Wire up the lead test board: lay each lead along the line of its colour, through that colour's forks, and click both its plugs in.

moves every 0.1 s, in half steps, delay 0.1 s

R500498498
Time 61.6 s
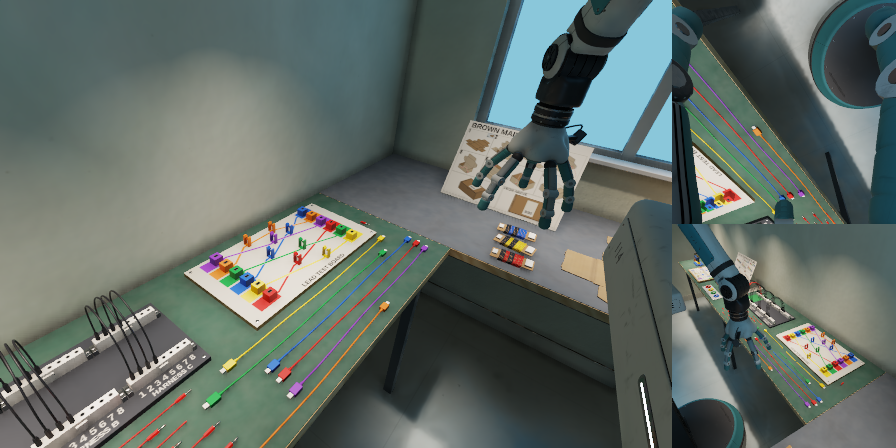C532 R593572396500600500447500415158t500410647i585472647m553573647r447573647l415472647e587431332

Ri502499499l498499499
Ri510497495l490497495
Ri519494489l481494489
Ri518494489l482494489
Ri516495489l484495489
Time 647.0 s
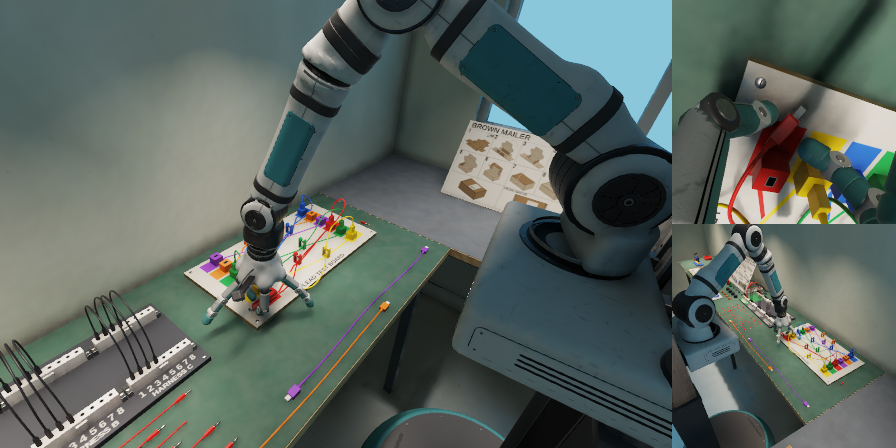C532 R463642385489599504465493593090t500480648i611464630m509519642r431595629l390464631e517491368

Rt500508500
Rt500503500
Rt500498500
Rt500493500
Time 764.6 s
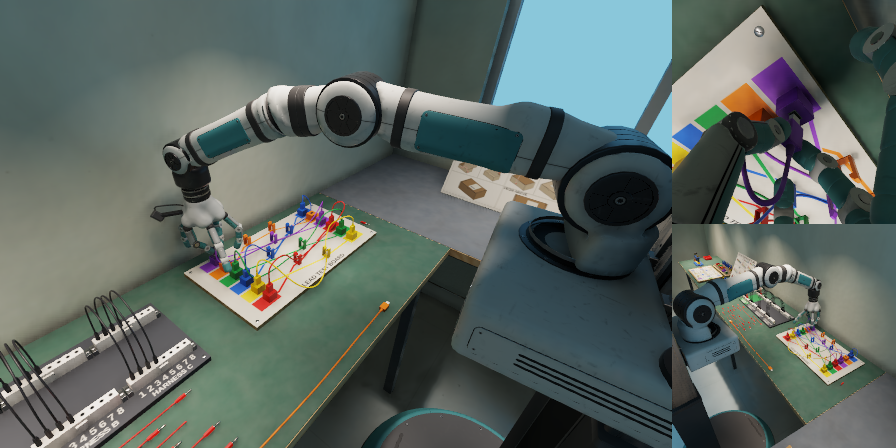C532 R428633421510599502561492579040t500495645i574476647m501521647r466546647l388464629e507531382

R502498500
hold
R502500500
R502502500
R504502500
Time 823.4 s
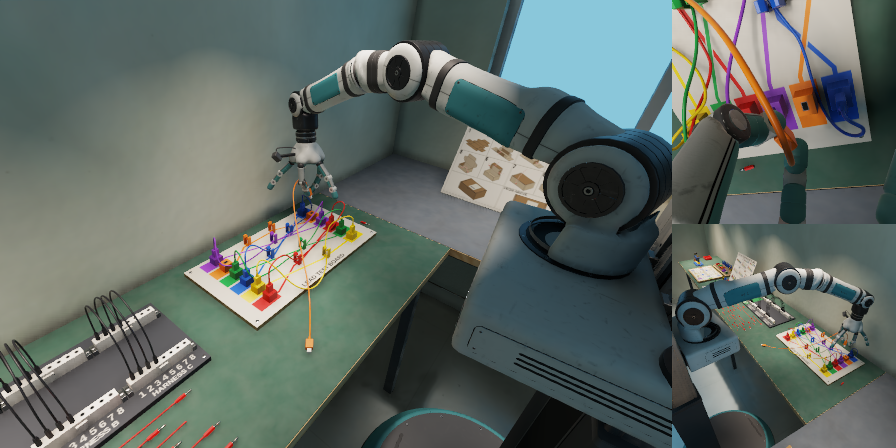C532 R484619481507598483540513591078t500488646i612464629m568593631r501514644l404469641e536520415

R505496513500546502500
R503498506500526502500
hold
hold
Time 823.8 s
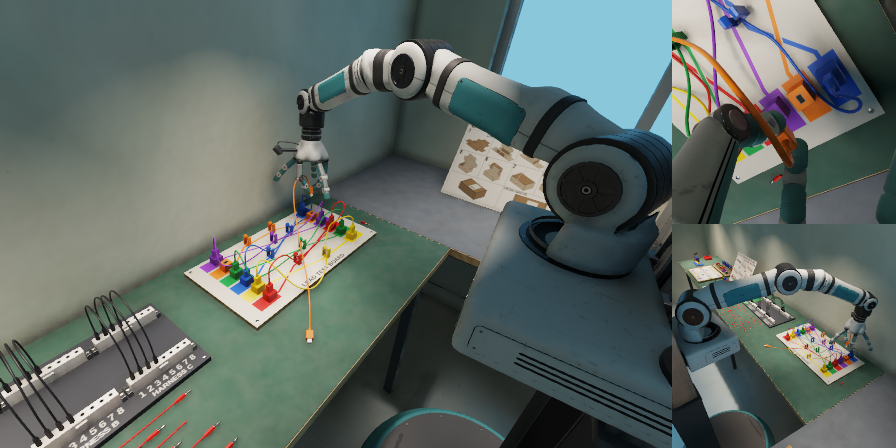C532 R485618484501598482564513575078t500488646i612464629m568593631r501514644l404469641e539520417

hold
hold
R498506500509500509500
R496514502520500520500
R500520500524500525500
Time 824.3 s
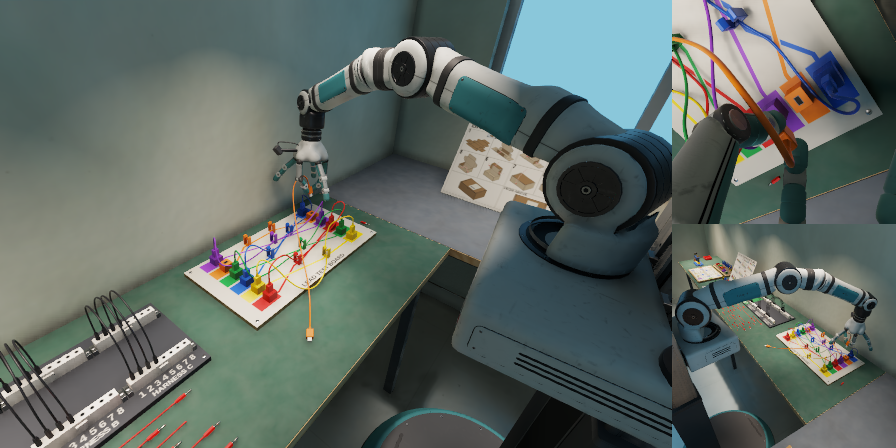C532 R484619484499599485564513576078t500488646i612464629m568593631r501514644l404469641e539517416

R504528498522500522500
R504534498513500513500
R504536500
R504534500
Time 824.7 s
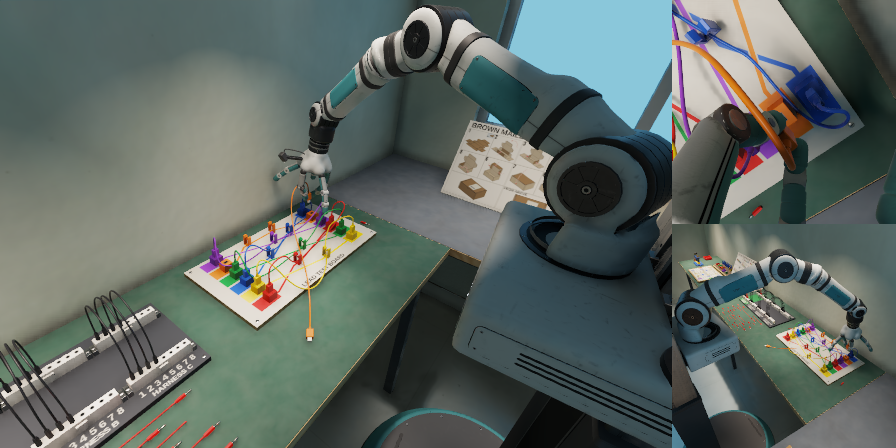C532 R484625485484599499562511578078t500488646i612464629m568593631r501514644l404469641e542507414

R508528501
R512518499
R514512499
R510508499
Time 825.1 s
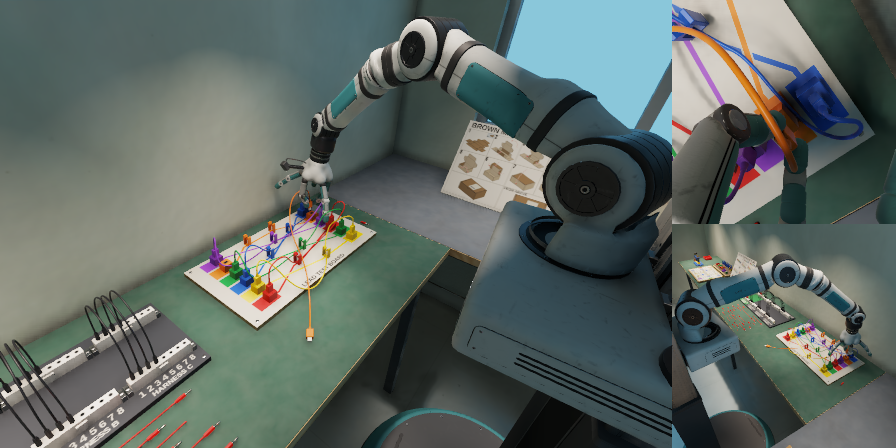C532 R485632485484599499562511578078t500488646i612464629m568593631r501514644l404469641e542511416

R506504499
hold
hold
R502498498
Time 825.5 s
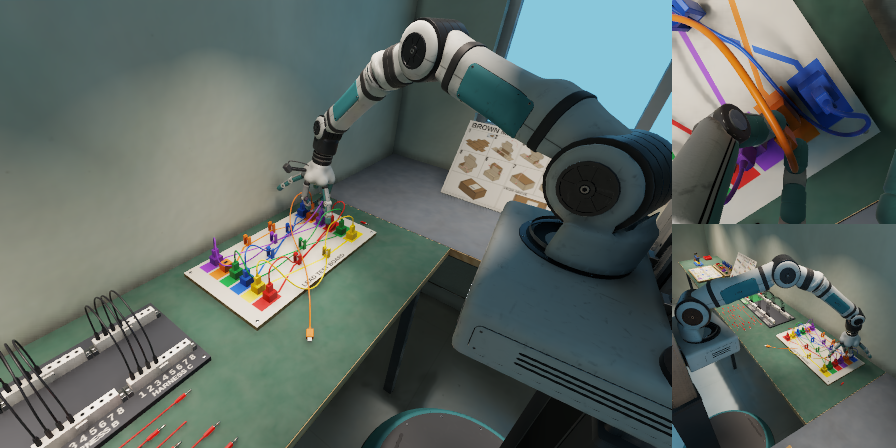C532 R487633485484599499562511578078t500488646i612464629m568593631r501514644l404469641e542512416

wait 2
R500500498
R500502498
R500504498
R502502498
R502502498
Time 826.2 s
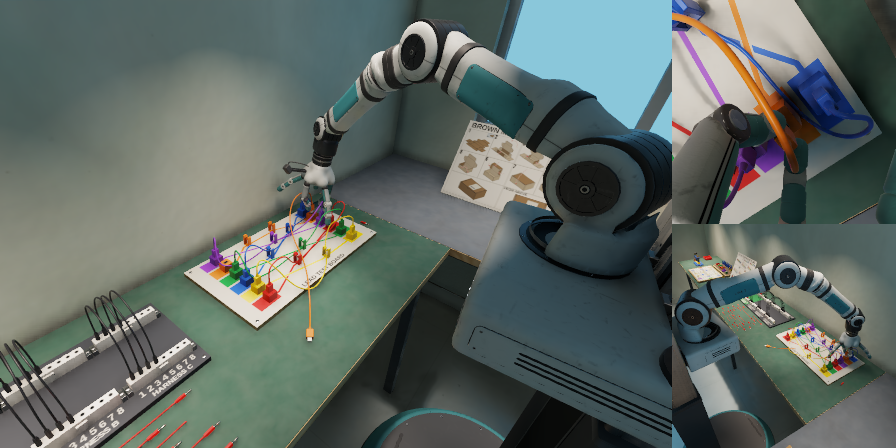C532 R487634485484599499562511578078t500488646i612464629m568593631r501514644l404469641e542512417

hold
hold
hold
R500500498
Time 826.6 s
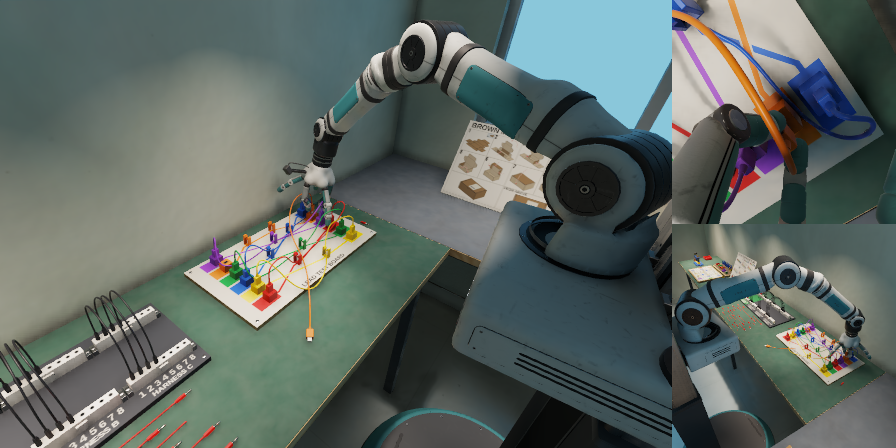C532 R487635485484599499562511578078t500488646i612464629m568593631r501514644l404469641e542512417

hold
R502502498
hold
hold
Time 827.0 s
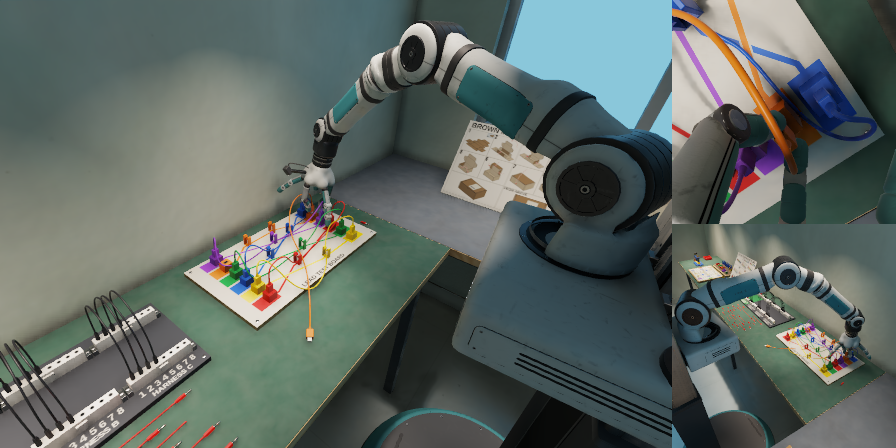C532 R487635485484599499562511578078t500488646i612464629m568593631r501514644l404469641e542513417

hold
R500502498
hold
R502504498
hold
